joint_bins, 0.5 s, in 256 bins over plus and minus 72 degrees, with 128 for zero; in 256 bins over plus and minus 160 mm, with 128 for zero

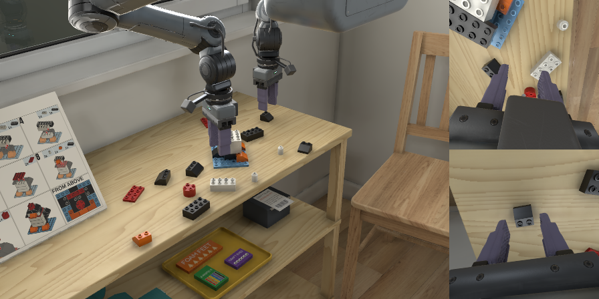R joints 59 47 -96 96 -62 -23 125, 399 -259 57, 0 1 -100, -16 99 1, 46. L joints 71 22 -117 118 -67 -31 73, 258 96 95, 0 1 -100, -94 34 0, 46. Torso joints 498. Base. Camera -604 937 719, 63 -62 -47, -72 -70 -3

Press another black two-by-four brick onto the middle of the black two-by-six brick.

128 128 128 128 128 128 128 126 120 173 115 145 153 108 124 126 128 128 128 128
